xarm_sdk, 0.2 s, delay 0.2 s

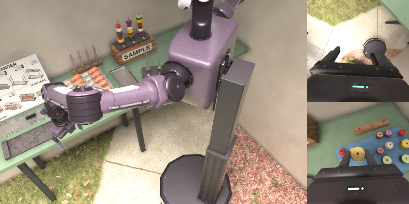R 365 -659 124, 51 -49 -71, -69 -73 0, 45. L 451 429 293, 0 0 -100, 0 -100 0, 110. Base. Camera -237 761 1245, 37 -54 -76, -86 -50 -7
right.set_servo_cartesian([365.1, -659.4, 123.6, -180.0, -45.1, -43.5])
right.set_gripper_position(347)
left.set_servo_cartesian([451.0, 429.0, 293.2, -180.0, 0.1, 0.0])
left.set_gripper_position(850)
base.move(0.0, 0.0, 0.0)

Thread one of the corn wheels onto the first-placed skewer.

right.set_servo_cartesian([354.4, -543.3, 184.3, -179.9, -44.9, -41.9])
right.set_gripper_position(271)
left.set_servo_cartesian([451.3, 429.1, 293.2, -180.1, 0.1, 0.0])
base.move(0.0, 0.2, 0.0)
